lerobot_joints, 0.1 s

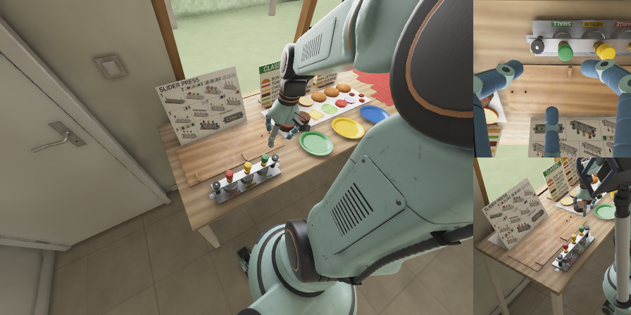R joints 27 -5 121 4 58 -87, 304 -151 246, 0 0 -100, 53 85 0, 73, tips 0 -45 147, 39 22 147, -39 22 147. Torso joints 289. Base. Head -30 55. Camera 34 174 670, 50 -29 -82, -50 -87 0
{"j1.pos": 27.2, "j2.pos": -5.1, "j3.pos": 121.0, "j4.pos": 4.1, "j5.pos": 57.9, "j6.pos": -87.4, "grip.pos": 52, "thumb_x.pos": 0.0, "thumb_y.pos": -44.6, "thumb_z.pos": 146.5, "index_x.pos": 38.8, "index_y.pos": 21.9, "index_z.pos": 146.5, "middle_x.pos": -38.9, "middle_y.pos": 22.2, "middle_z.pos": 146.7, "t1.pos": 288.9, "forward.pos": 0.0, "left.pos": 0.0, "turn_left.pos": 0.0, "pan.pos": -30.0, "tilt.pos": 54.7}

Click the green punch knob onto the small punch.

{"j1.pos": 27.8, "j2.pos": -5.3, "j3.pos": 119.5, "j4.pos": 3.7, "j5.pos": 59.6, "j6.pos": -87.6, "grip.pos": 52, "thumb_x.pos": 0.0, "thumb_y.pos": -45.0, "thumb_z.pos": 145.9, "index_x.pos": 39.0, "index_y.pos": 21.9, "index_z.pos": 146.6, "middle_x.pos": -39.3, "middle_y.pos": 22.6, "middle_z.pos": 146.8, "t1.pos": 288.8, "forward.pos": -0.1, "left.pos": 0.1, "turn_left.pos": 0.0, "pan.pos": -30.0, "tilt.pos": 54.7}
